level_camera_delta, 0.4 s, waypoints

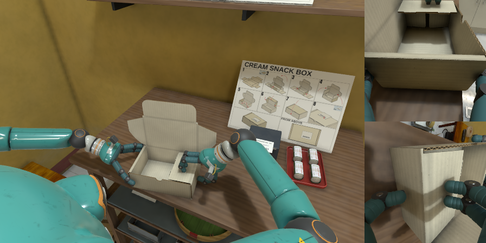R 3 619 538, -63 76 18, -73 -65 18, 49, tips 0 -34 129, 12 32 130, -12 32 131. L -179 633 598, 89 40 -20, -24 5 -97, 126, tips 0 78 144, 12 -84 141, -12 -81 143. Base. Camera 676, -2 59 80, 100 4 0

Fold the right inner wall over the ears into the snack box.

R499500501500501494501t500500500i500501501m500501500 L502500500t500493503i500507504m500505502
